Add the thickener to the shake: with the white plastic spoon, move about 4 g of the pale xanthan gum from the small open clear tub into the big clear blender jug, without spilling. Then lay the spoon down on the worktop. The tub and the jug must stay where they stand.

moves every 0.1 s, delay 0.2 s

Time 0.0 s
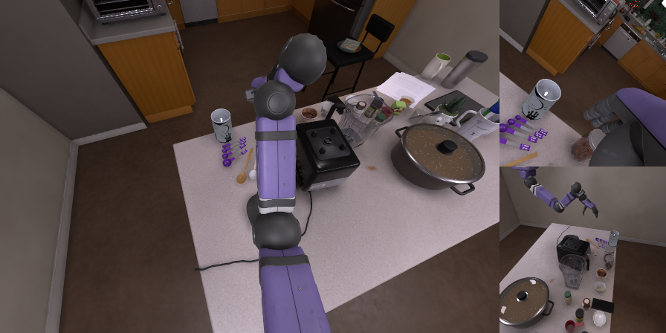C560 R509594351500600500464500593093t515490622i521603619m504605623r487605619l472601598e516598269

hold
R500498500
R500493500e500493500
R500485500e500485500
R500478500e500478500
R500473500e500475501
R500473500e500475501
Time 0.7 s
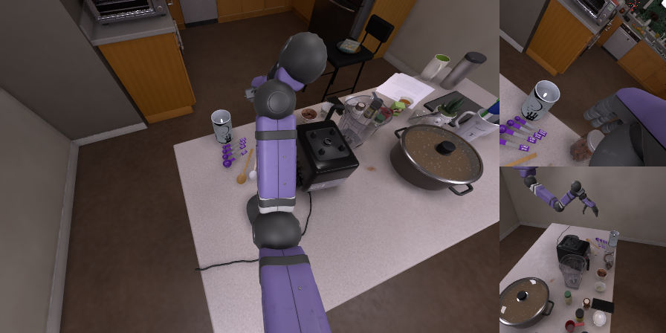C560 R507594353500600500464500593093t515490622i521603619m504605623r487605619l472601598e512597271

R500476500e500477501
R500479500e500479500
R500479500e500479500
R500479500e500479500
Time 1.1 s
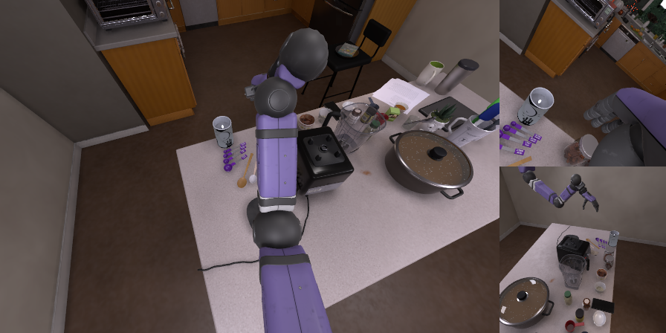C560 R509588352501600500464500593093t515490622i521603619m504605623r487605619l472601598e515591270

R500480500e500479500
R500480500e500479500
R500479500e500479500
R500479500e500479500
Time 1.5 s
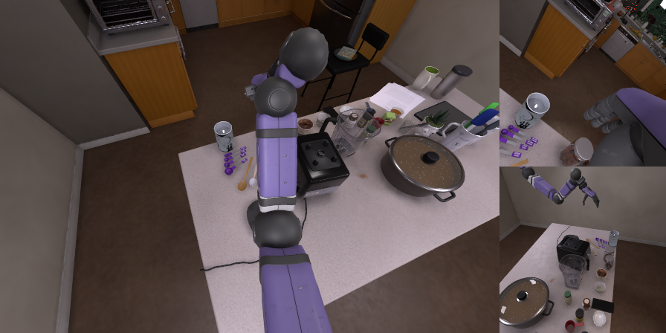C559 R509591352500600500466500594093t515490622i521603619m504605623r487605619l472601598e514594270

R500482500e500481499
R500488500e499485498
hold
hold
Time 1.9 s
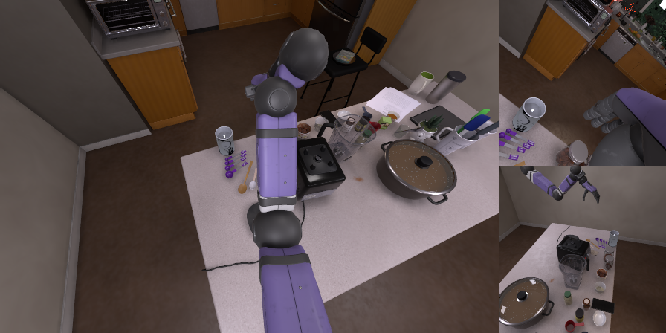C559 R508595353500600500464500593093t515490622i521603619m504605623r487605619l472601598e513599270

hold
hold
hold
R500500500
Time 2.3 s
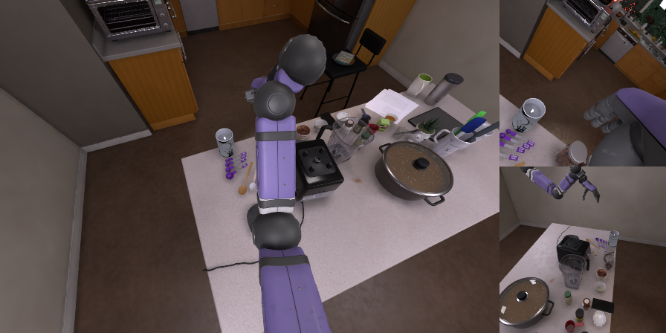C560 R508596350500600500465500594093t515490622i521603619m504605623r487605619l472601598e513599268

Ri498500500m500490501r500496501
Ri496500500m500468497r500473503l501488505
Ri495500500m501443480r501445490l504462505
Rm502447469r503438468l508441489
Rm501466473r504454457l509446470
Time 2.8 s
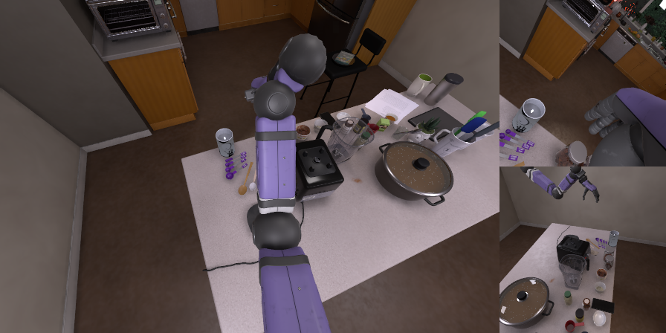C560 R508596350500600500465500594089t515490622i518603619m504584623r487589623l472595602e513599268

Rr502480471l507469472
Rm501494492r501495489l504489480
Rm501497493r500499497
Rr501499497
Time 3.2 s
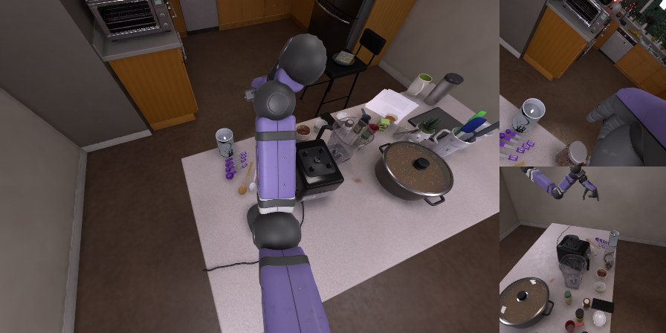C560 R508596350500600500465500594065t515490622i516603619m506538592r491533583l480534576e513599268

R503503500500502500500r500499495l501500497
R508509501501505501500r500499497
R516517501503509501500
R522524501504512502500
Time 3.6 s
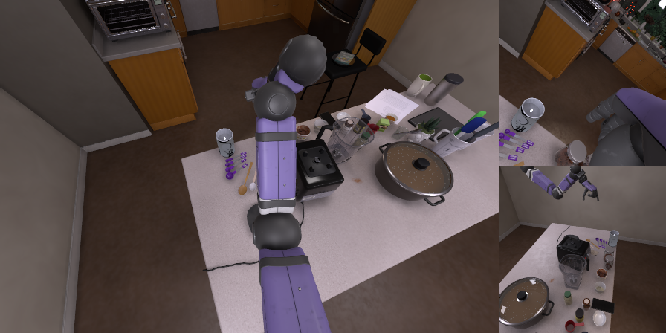C560 R509597351500600501468499595065t515490622i516603619m507537587r491532579l482533571e514600267

R529530499505516502500r500500499
R534533497506519503500
R539535493508521503500
R541535489509522503500
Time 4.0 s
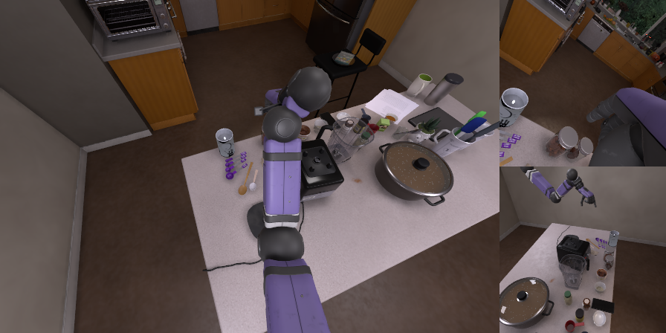C560 R520608350498600508488492599065t515490622i516603619m507537587r491532579l482533570e517611260

R543534485509522503500
R542531482510521503500
R540526480510520503500
R536523478510519503500
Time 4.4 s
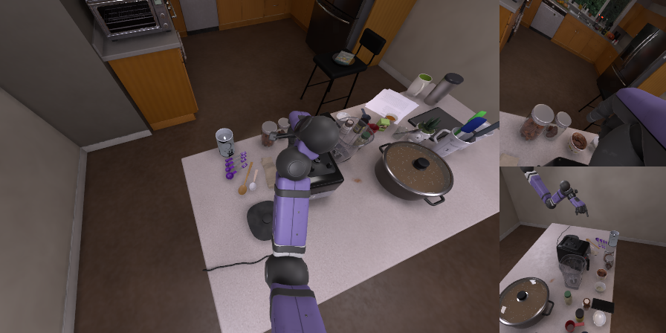C560 R535620346497598520515481597065t515490622i516603619m507537587r491532579l482533570e521623250

R532518479509516503500
R526514480507513502500
R520509484506510501500
R511506490504506501500
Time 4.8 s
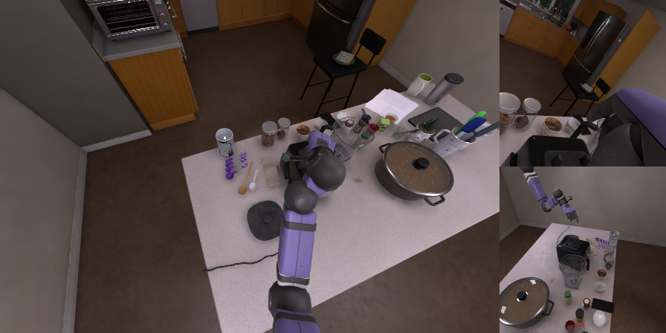C560 R551629337500594534541469586065t515490622i516603619m507537587r491532579l482533570e523636232

R506504495502503500500
hold
R500499501500500500500
hold
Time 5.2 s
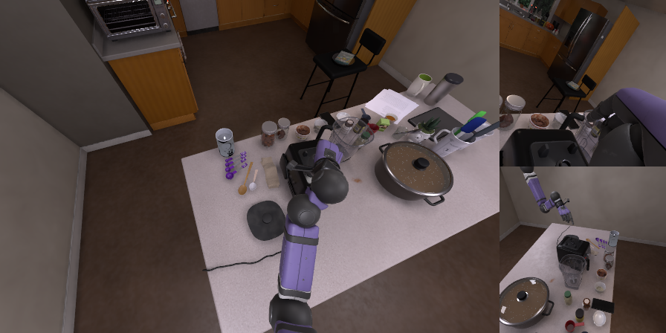C560 R553630334501593538546466582065t515490622i516603619m507537587r491532579l482533570e523639228

hold
B501500499
B503500495
B506500490
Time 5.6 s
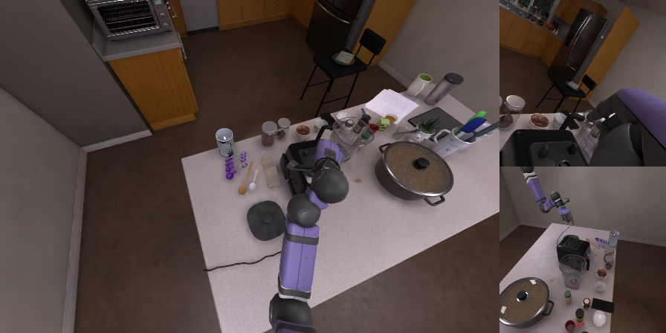C560 R554630334501593537547466582065t515490622i516603619m507537587r491532579l482533570e523638228

R500500500 B510500484
B514500479
B518501473
B522501468
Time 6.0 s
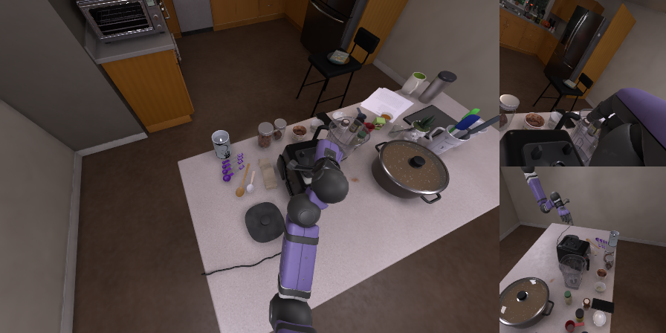C560 R556631336501593537547466581065t515490622i516603619m507537587r491532579l482533570e525639231

B526501463
B530502459
B534504454
B538506449
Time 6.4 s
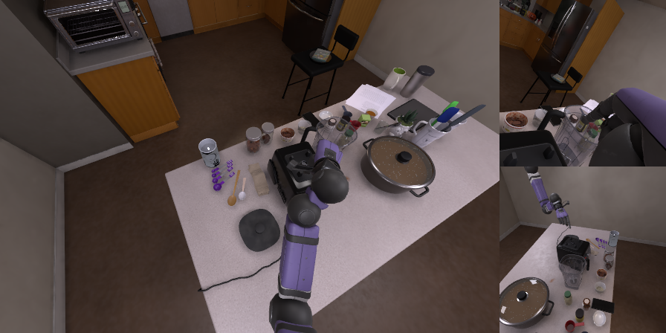C559 R557629339502593537549466580065t515490622i516603619m507537587r491532579l482533570e523638234

B542508445
B546510441
B550513438
B553516434
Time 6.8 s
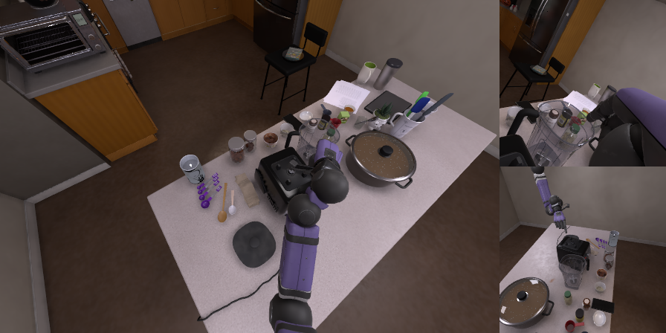C559 R557628339503593537550466580065t515490622i516603619m507537587r491532579l482533570e521637234

B556520431
B559524428
B562529426
B563534423
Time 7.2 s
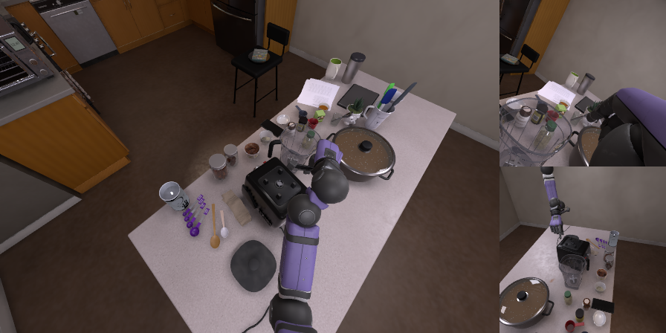C559 R555628340503593537551467579065t515490622i516603619m507537587r491532579l482533570e518637236

B563539421
B563543420
B562547419
B560552418
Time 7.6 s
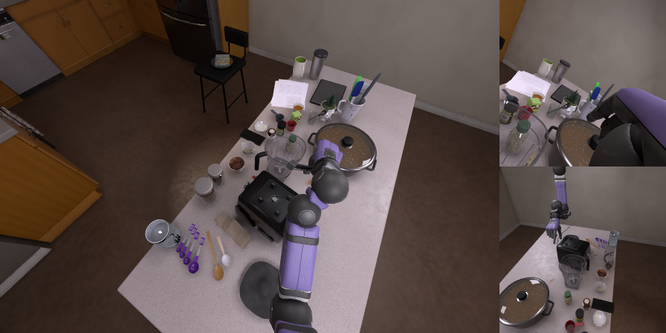C560 R553630339503593537550466580065t515490622i516603619m507537587r491532579l482533570e518638234

B557556417
B555559417
B551562418
B546564419
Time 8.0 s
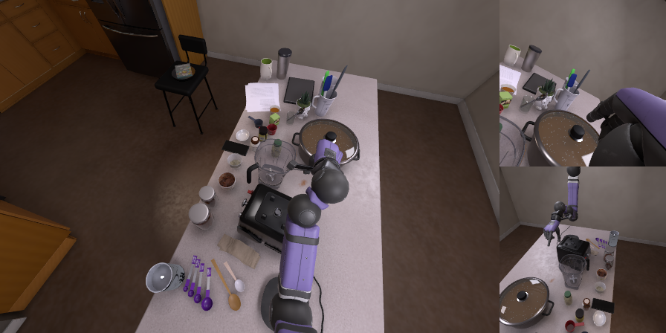C559 R553629336502593537549467581065t515490622i516603619m507537587r491532579l482533570e522638230

B541565420
B536565420
B531564422
B526563424
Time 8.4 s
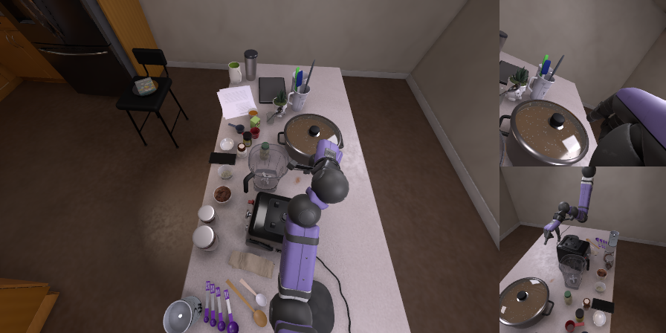C559 R557630340503593537551467579065t515490622i516603619m507537587r491532579l482533570e521638236

B522561427
B517558430
B513555433
B509551436
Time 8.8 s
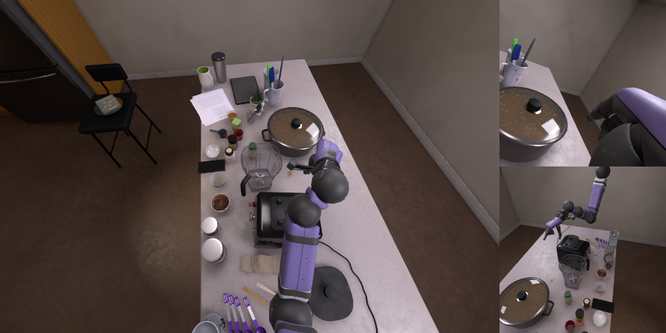C560 R555631333503593537551466580065t515490622i516603619m507537587r491532579l482533570e519639228

B507548439
B504543443
B502539447
B500535452
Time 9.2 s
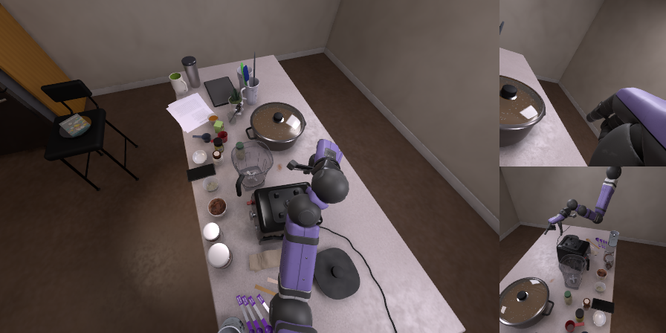C559 R560633335502593537549466580065t515490622i516603619m507537587r491532579l482533570e528642231

B499531457
B499527461
B498522466
B498518471
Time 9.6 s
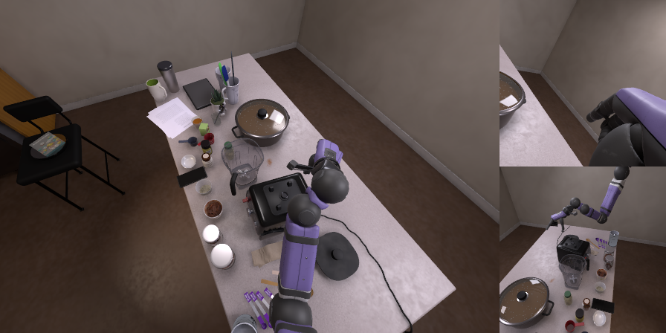C559 R555629337502593537548466581065t515490622i516603619m507537587r491532579l482533570e522637232

B498515477
B498512482
B498508487
B499504492
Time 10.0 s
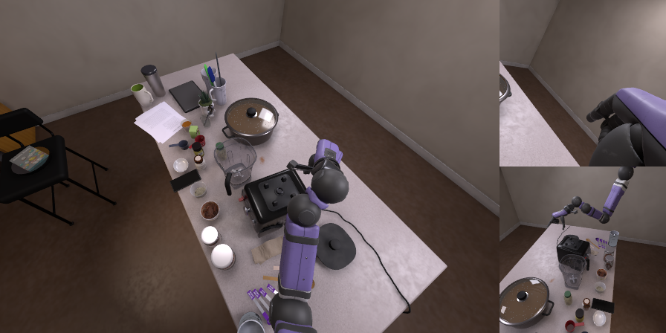C560 R557630335501593537547466581065t515490622i516603619m507537587r491532579l482533570e526639230

hold
hold
hold
hold
R499504493500500499500t500507500i499494502
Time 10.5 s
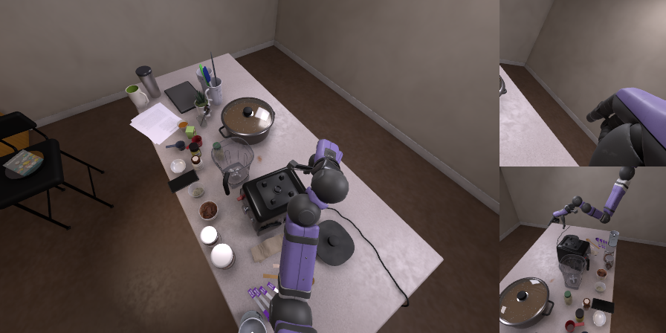C560 R553630334501593537546466582065t515490622i516603619m507537587r491532579l482533570e523638228

R497508484500499498500t500512500i499489503
R495516470500499496500t500512500i499489503
R494521460500499494500t500509498i500490499
R493527452500498493500t500510490i500488488
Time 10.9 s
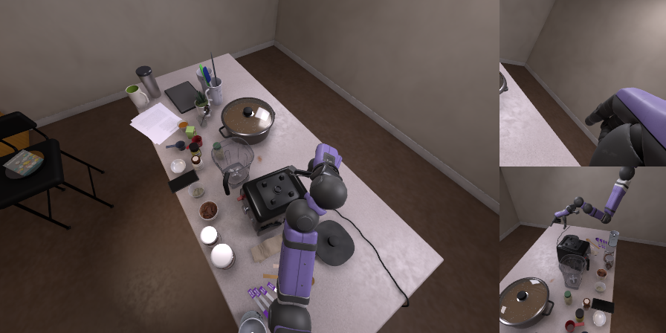C560 R552633328503593538544465583050t515500622i515594621m507537587r491532579l482533570e522641222

R494528451499498492500t500511486i501488483
R495530450498499492500t501511487i502490486
R493530452498499492500t501512490i502490493
R493532451497498492500t502511494i502490498
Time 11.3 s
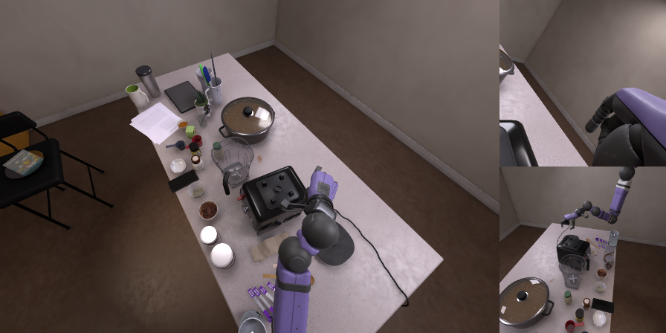C560 R550644308512592537538461584029t516514609i516579607m507537587r491532579l482533570e518648198

R492532452496498493500t501511497i500494499
R492533454496498493500t501505499i501495500
R491534454495497494500t500503500i500496500
R491534454494497494500t500501500
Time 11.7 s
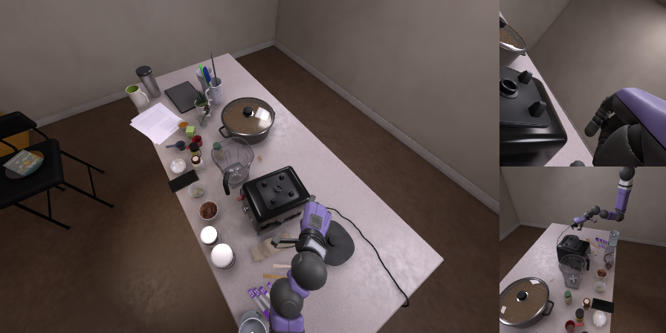C560 R547657289521592533532461586012t517526604i517570605m507536587r491532579l482533570e517649173

R491534455493497494500t500502500
R492534456493496494500t500499499i500498499
R493535455492496495500t500504498i501493497m500499497r500499497l501499498
R494533456492496495500t500500499i500498499m499500500r500500499l500500501
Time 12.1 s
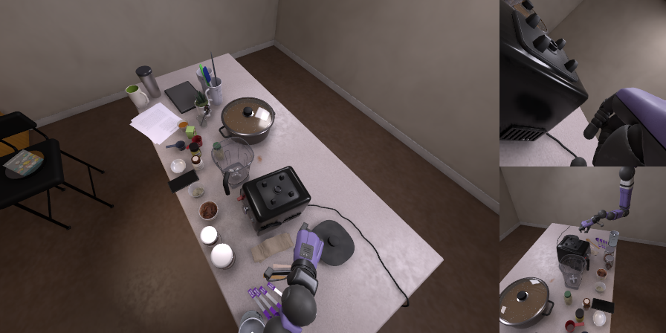C560 R544670270528592526525467591009t517528604i518567605m507536587r491532579l482533570e519643151

R496530459492496495500t501505499i501495498m500499497r500499497l501499499
R499523468494497496500t500500502i499504502m500500501r500500501l500500502
R500515478496498497500
R500507490t500498501m500501502
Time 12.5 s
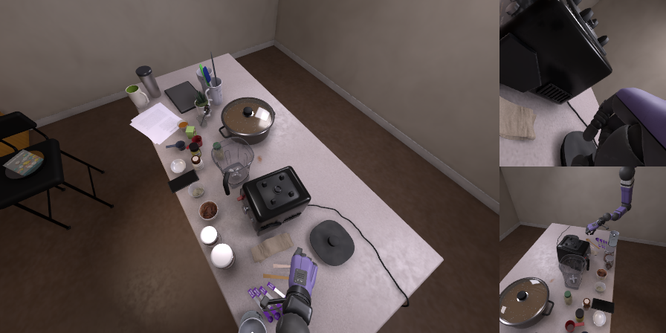C560 R543682253533593518518475595003t518531603i518562603m506536585r491531577l482532569e526636137

hold
Rr500500499
hold
R499500500499500501500
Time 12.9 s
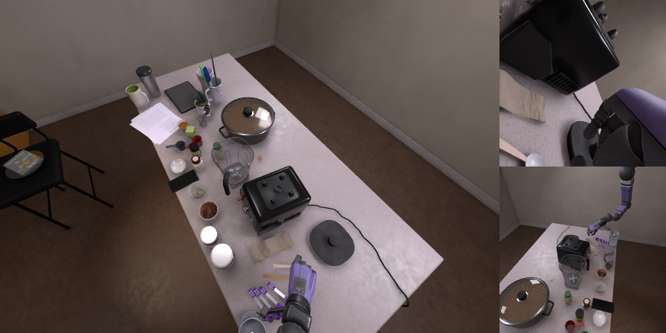C560 R543684250534592517517476596007t518529604i518567605m506536587r491531579l482532571e528635135

R497504502499500503500
R494510504498500505500
R490519506496500510500
R486526509495500514500
R483530510494500517500
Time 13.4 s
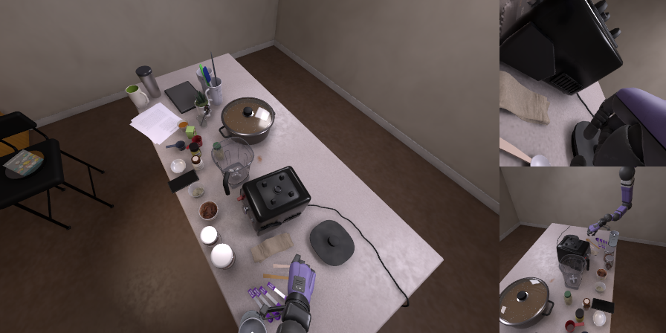C560 R541687251530594515518479596007t518529604i518567605m506537587r491531578l482532571e521636137

R483532510494500517500
R486529508495500514500
R490526506497500510500
R495521503498500506500
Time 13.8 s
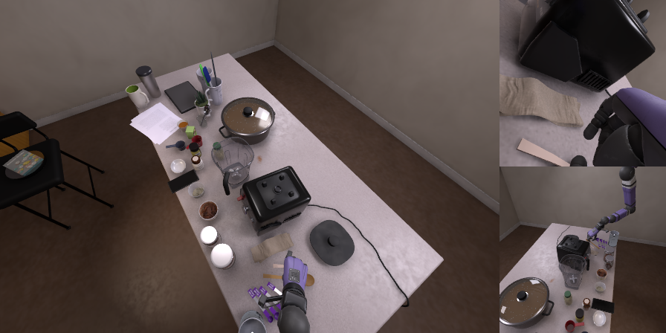C560 R534700255508599507521492597007t518529604i518567605m506537587r491531578l482532571e508640145

R498518501
R500513500
R499508500
R500503501
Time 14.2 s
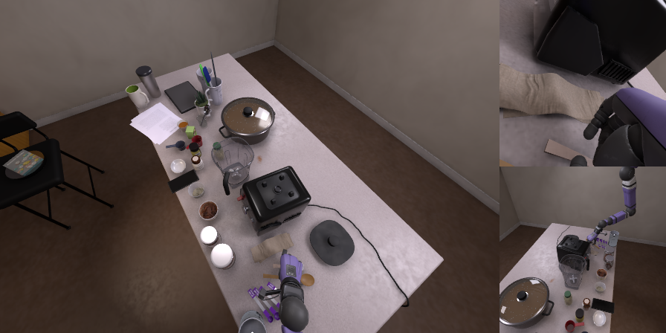C560 R531708256501600504522496597007t518529604i518567605m506537587r491531578l482532571e506641148

hold
hold
hold
R499501500
